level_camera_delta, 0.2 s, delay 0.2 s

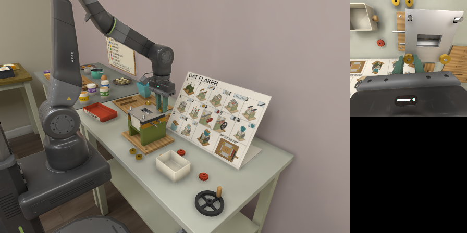R -48 410 847, 0 100 0, -74 0 67, 26. Base. Camera 1431, 1 47 88, 100 -2 0

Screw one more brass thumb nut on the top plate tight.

R500500499500437500515 B500500500
